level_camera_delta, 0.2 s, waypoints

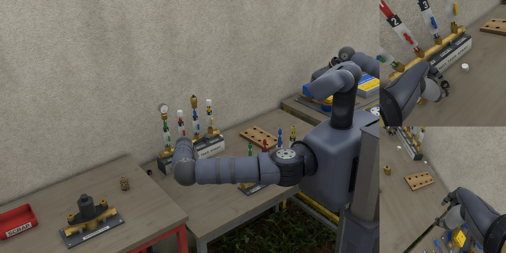R 546 919 1820, -1 100 0, -88 0 48, 23, tips 15 21 124, 15 73 126, 6 43 74, -10 40 66, -22 39 59. L -53 1116 1576, 29 95 8, 26 1 -97, 10, tips 15 -28 124, 16 -62 125, 7 -44 67, -10 -40 60, -21 -41 54. Base. Camera 1173, -4 50 86, 100 8 0

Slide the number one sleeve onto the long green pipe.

R500500500500500500499t500500500i500500500m500500499r500500500l500500500 L532464481500509500490t501488497i502512496m500500499r500499498l500500499 B500500500
